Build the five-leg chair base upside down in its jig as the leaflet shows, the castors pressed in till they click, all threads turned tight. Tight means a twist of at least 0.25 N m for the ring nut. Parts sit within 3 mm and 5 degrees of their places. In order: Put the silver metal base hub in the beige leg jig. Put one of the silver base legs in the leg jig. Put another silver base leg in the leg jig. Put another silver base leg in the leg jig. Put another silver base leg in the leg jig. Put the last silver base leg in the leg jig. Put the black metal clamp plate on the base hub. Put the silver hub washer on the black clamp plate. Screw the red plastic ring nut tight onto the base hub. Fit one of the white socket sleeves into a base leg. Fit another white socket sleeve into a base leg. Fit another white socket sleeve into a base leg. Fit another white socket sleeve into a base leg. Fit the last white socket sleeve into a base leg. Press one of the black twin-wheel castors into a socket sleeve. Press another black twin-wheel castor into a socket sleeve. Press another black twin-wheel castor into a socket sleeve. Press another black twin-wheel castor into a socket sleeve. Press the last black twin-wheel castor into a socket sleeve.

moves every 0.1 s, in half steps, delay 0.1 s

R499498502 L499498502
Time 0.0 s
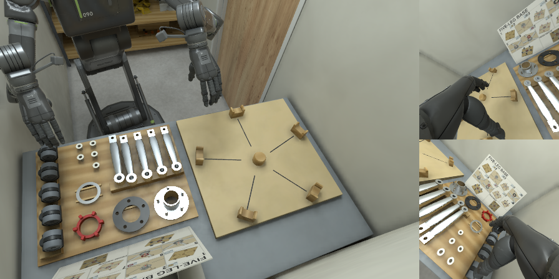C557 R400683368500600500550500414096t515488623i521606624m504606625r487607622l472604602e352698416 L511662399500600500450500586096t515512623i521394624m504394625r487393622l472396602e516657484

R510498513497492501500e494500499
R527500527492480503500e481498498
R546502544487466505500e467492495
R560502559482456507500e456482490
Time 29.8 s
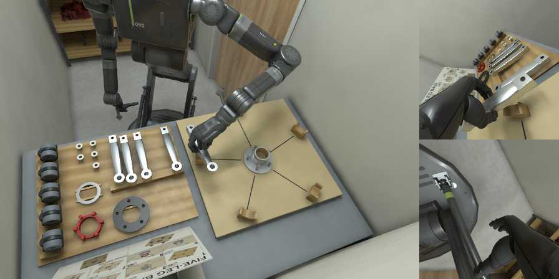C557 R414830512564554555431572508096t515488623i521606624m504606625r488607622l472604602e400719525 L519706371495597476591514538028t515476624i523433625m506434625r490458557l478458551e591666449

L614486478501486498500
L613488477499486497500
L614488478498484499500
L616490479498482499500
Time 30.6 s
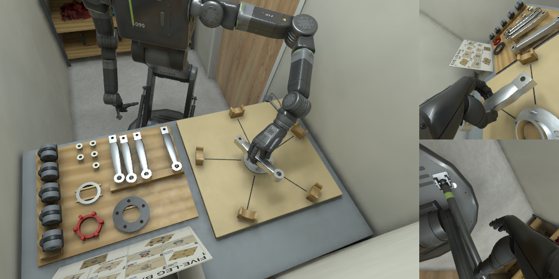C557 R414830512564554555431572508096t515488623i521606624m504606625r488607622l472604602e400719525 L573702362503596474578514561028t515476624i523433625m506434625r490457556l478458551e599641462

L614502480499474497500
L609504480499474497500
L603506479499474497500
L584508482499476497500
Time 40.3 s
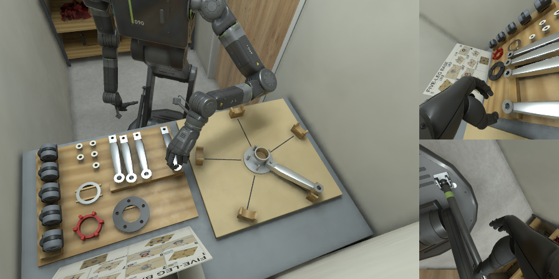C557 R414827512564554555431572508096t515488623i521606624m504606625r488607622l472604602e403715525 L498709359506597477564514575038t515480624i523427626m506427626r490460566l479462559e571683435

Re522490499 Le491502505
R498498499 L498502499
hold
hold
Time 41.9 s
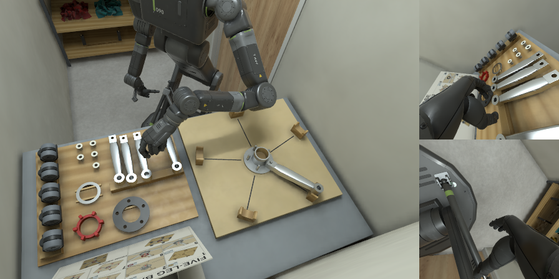C557 R448824538579554530438572531096t515488623i521606624m504606625r488607622l472604602e442713551 L474706366498597476586514549038t515480624i523427626m506427626r490460566l479462559e568682415

B481525441
B484520451
B487515463
B492508478
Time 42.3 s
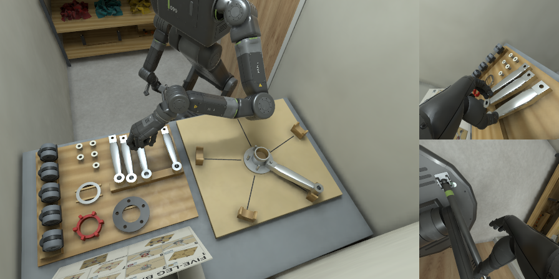C557 R468824546583554516444572541096t515488623i521606624m504606625r488607622l472604602e466713560 L464707372494597477593514534038t515480624i523427626m506427626r490460566l479462559e564682404

B497503491
hold
hold
hold
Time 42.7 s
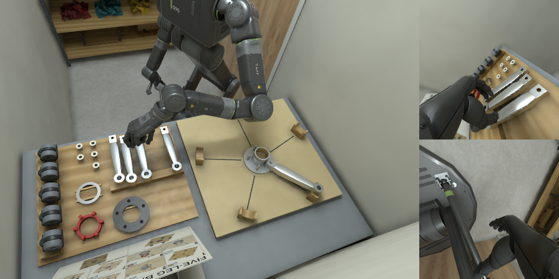C557 R470824547583554514446572543096t515488623i521606624m504606625r488607622l472604602e471713562 L462707373494597477594514531038t515480624i523427626m506427626r490460566l479462559e563682402

L503498499
hold
hold
hold
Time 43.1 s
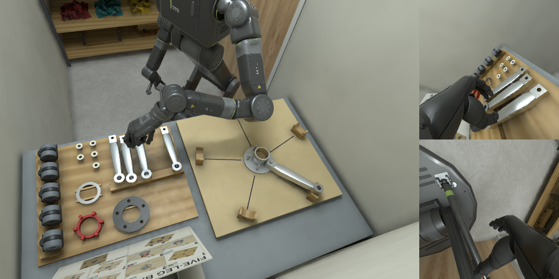C557 R470824547583554514446572543096t515488623i521606624m504606625r488607622l472604602e471713562 L463706373493597477594514531038t515480624i523427626m506427626r490460566l479462559e563682402

L496502500t500499500
L497512501
L497522503
L496528505
L496530505502500501500
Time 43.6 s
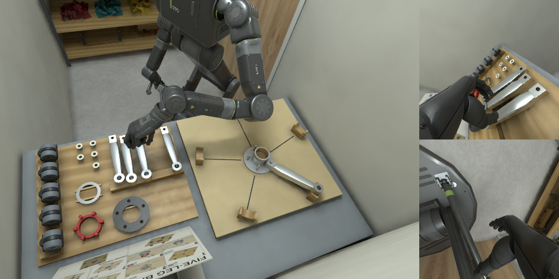C557 R470824547583554514446572543096t515488623i521606624m504606625r488607622l472604602e471713562 L462710374493597477594514531037t515479624i523427626m506427626r490460566l479462559e563683403

L497524503
L497516501
L498510499
L498506499
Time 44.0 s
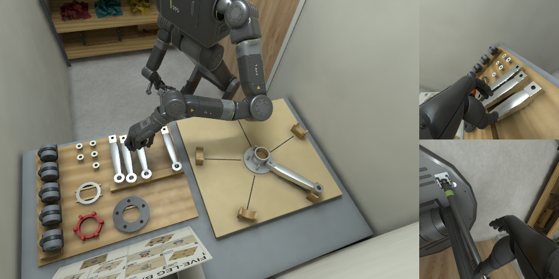C557 R470824547583554514446572543096t515488623i521606624m504606625r488607622l472604602e471713562 L462714374493597478594514531037t515479624i523427626m506427626r490460566l479462559e564685404

L498504499
hold
hold
hold
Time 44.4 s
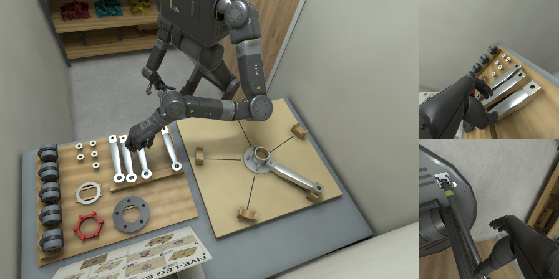C557 R470824547583554514446572543096t515488623i521606624m504606625r488607622l472604602e471713562 L462715374493597478594514531037t515479624i523427626m506427626r490460566l479462559e564685404

L496510500
L492524499
L492538499
L493544497
L496548498
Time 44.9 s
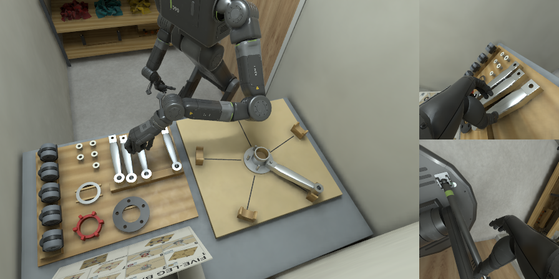C557 R470824547583554514446572543096t515488623i521606624m504606625r488607622l472604602e471713562 L461720374493597478594514531037t515479624i523427626m506427626r490460566l479462559e563687405

L498542499498500499500
L497532501
L498522499
L498512499
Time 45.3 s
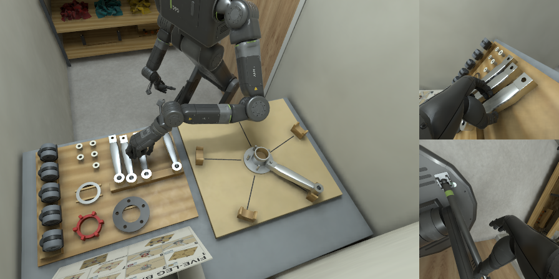C557 R470824547583554514446572543096t515488623i521606624m504606625r488607622l472604602e471713562 L461729374493597477594514531037t515479624i523427626m506427626r490460566l479462559e563690408

hold
hold
Lt500497500i500503500m500502500
Lt500495500i500506500m500504500
Lt499500500
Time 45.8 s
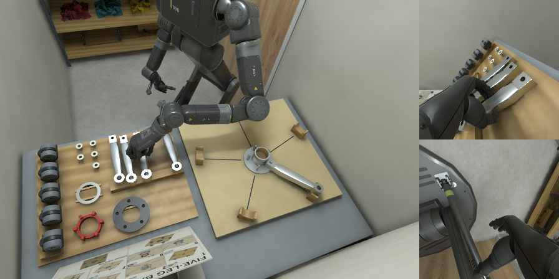C557 R470824547583554514446572543096t515488623i521606624m504606625r488607622l472604602e471713562 L461729374492597476594515531035t515479624i523428626m506429625r490460566l479462559e563690408

Lt500501500i500506500m500504501
Li500501500m500504501
Lm500505500
Lm500506500
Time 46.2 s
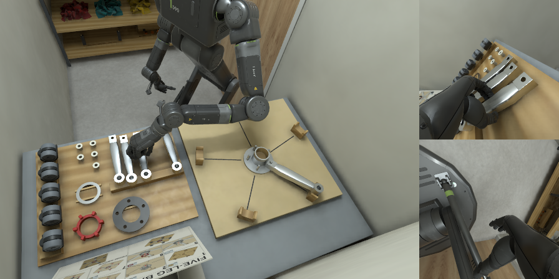C557 R470824547583554514446572543096t515488623i521606624m504606625r488607622l472604602e471713562 L460729374492597476594515531032t515480625i524433626m506432626r490460566l479462559e563690408

Lt500493499i500505499m500502499l500499500
Lt501483496i499510497m500505497r500500497l500499498
Lt502474493i499513496m500509495l501500497
L498500499t502474493m500510496r500500497l501499497
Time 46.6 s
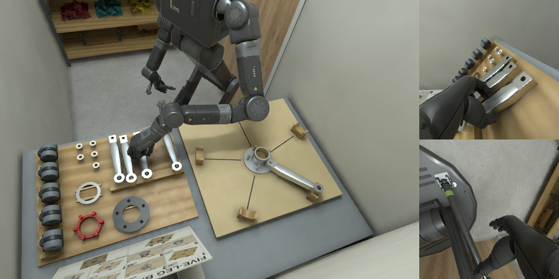C557 R470824547583554514446572543096t515488623i521606624m504606625r488607622l472604602e471713562 L461730374493597477594514531029t515478624i524434625m506434625r490460565l478461559e563690408

L498482499r500500497l501499498
L497458501r500500497l501499498
L496424498r500500497l500500498
L498398499
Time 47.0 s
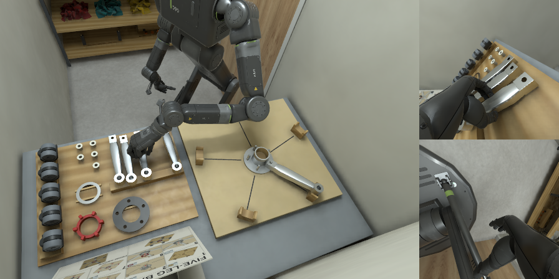C557 R470824547583554514446572543096t515488623i521606624m504606625r488607622l472604602e471713562 L461725374493597477594514531028t515477624i524435625m507434625r490460561l479460555e563688406

L498380499m499511496r500499497l500500498
L498374499
L501372494
L509382484500502500500t503475493r499499498l500499499
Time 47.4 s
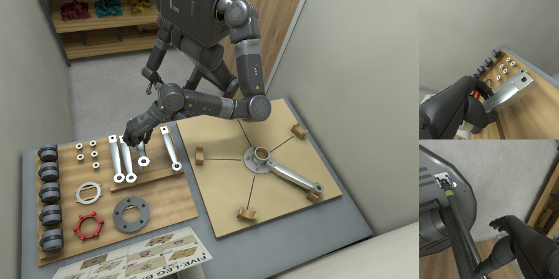C557 R470824547583554514446572543096t515488623i521606624m504606625r488607622l472604602e471713562 L461703374493597477594514531028t515477624i524435625m507435625r490459558l479460553e561682401

L534424452500508500500
L559468419501514498500
L574498401501516498500i498512496m499510496r500498499l500499499
L579508399500516500500
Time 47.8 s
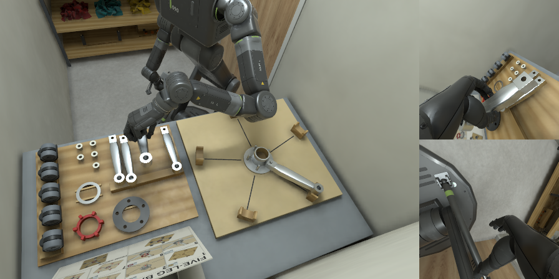C557 R470824547583554514446572543096t515488623i521606624m504606625r488607622l472604602e471713562 L468686364493597477596513526028t516478624i524435625m507435625r490458556l478459552e565672396

L584512403497516501500
L587512411497518501500
L593514423498518499500
L600514430498520499500
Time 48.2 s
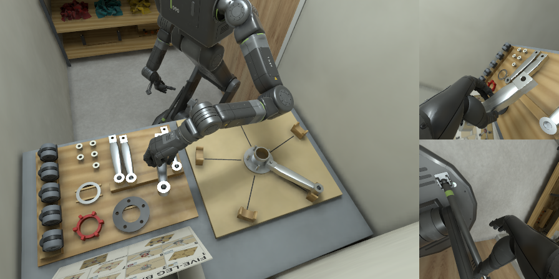C557 R470824547583554514446572543096t515488623i521606624m504606625r488607622l472604602e471713562 L489689342489597478598514512028t515478624i524435625m506435625r490457556l478458551e578665398

L610516443496520498500
L613516460496520498500
L618516479498520499500
L622518494498520499500
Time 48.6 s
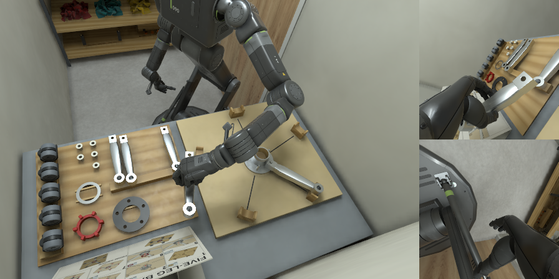C557 R470824547583554514446572543096t515488623i521606624m504606625r488607622l472604602e471713562 L513693331486597478599514497028t515478624i524435625m506435625r490457556l478458551e587662401

L620518509498520499500
L618520519498518499500
L613520527498518499500
L606520531499516497500
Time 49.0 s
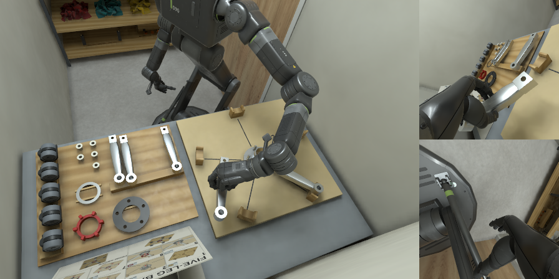C557 R470824547583554514446572543096t515488623i521606624m504606625r488607622l472604602e471713562 L536697333483596479598514485028t516478624i524435625m506435625r490457556l478458551e596657407

L600522535501514498500
L597524538501514498500
L580526533501512498500
L557524525501508498500
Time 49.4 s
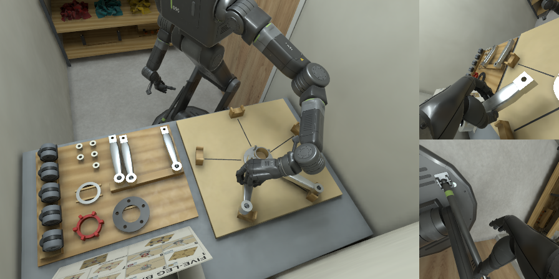C557 R470824547583554514446572543096t515488623i521606624m504606625r488607622l472604602e471713562 L561703341480596480595514473028t516477624i524435625m506435625r490457556l478458551e605656416

L527520514501504498500
L507514505
L497510501
L497506501
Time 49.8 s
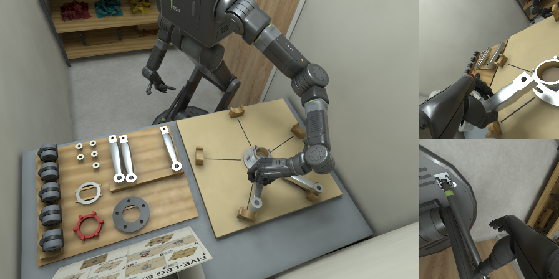C557 R470824547583554514446572543096t515488623i521606624m504606625r488607622l472604602e471713562 L567707343480596480595514470028t516477624i524435625m506435625r490457556l478458551e605658417

L497502501
hold
hold
L496496498500502500500
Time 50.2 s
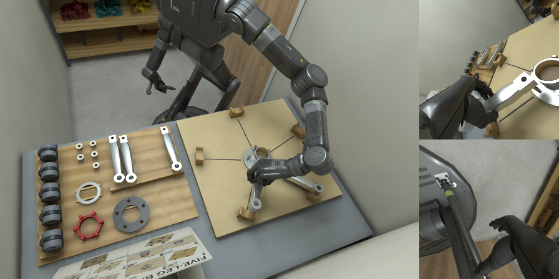C557 R470824547583554514446572543096t515488623i521606624m504606625r488607622l472604602e471713562 L567709343480596481595513471028t516477624i524435625m506435625r490457556l478458551e605659417

hold
L496498500499500497500
L496506500498500490500e504490500
L496512500497502488500
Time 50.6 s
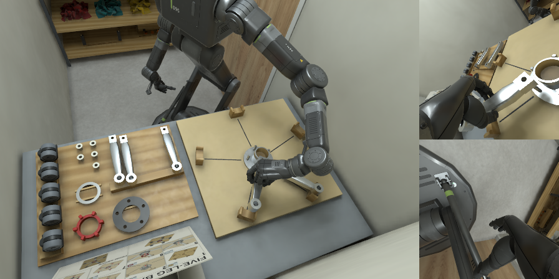C557 R470824547583554514446572543096t515488623i521606624m504606625r488607622l472604602e471713562 L567709343481596480595512470028t516477624i524435625m506435625r490457556l478458551e605658417

L494516499498500490500
L496518500500500496500
L496514500
L497508501
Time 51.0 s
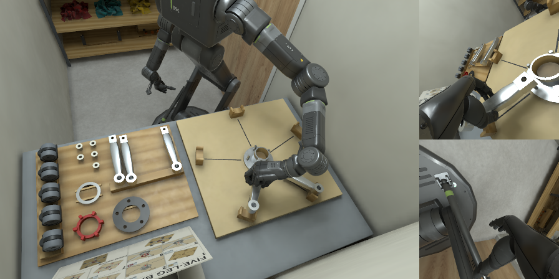C557 R470824547583554514446572543096t515488623i521606624m504606625r488607622l472604602e471713562 L567713343487597479595506469028t516477624i524435625m506435625r490457556l478458551e605658416

L497504501
L497504501
L497504501
L497504501t502475492i498513496m500509497
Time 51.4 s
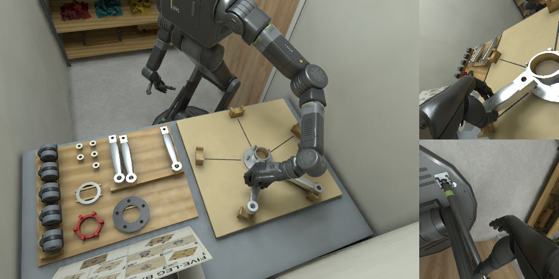C557 R470824547583554514446572543096t515488623i521606624m504606625r488607622l472604602e471713562 L566715343487597479595507469028t516477624i524435625m506435625r490457556l478458551e605659416

L498506499
L498504499
hold
L497498501
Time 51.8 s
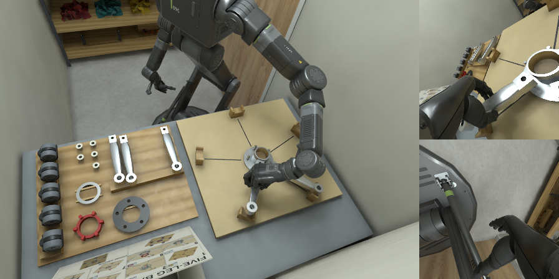C557 R470824547583554514446572543096t515488623i521606624m504606625r488607622l472604602e471713562 L567717343486597479595507469028t516477624i524434625m507434625r490457556l478458551e604660416

hold
hold
L498502499502500501500
L499506497504498502500
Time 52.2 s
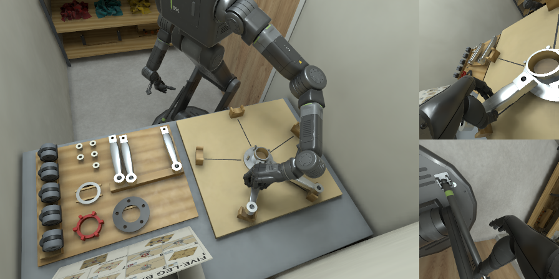C557 R470824547583554514446572543096t515488623i521606624m504606625r488607622l472604602e471713562 L567717343487597479595507469028t516477624i524434625m507434625r490457556l478458551e604660416

L499512497
L498516499503500499500
L496518500
L496516500503500499500
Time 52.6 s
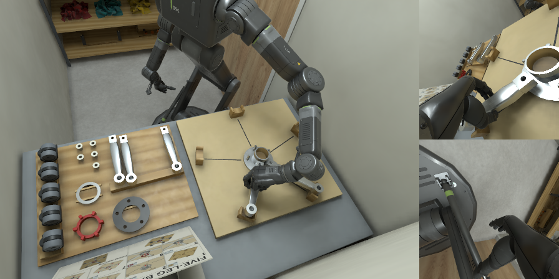C557 R470824547583554514446572543096t515488623i521606624m504606625r488607622l472604602e471713562 L567720343486597481595508470028t516477624i524434625m507434625r490457556l478458551e603661415

L498514499
L498510499
L498504499501500498500
hold
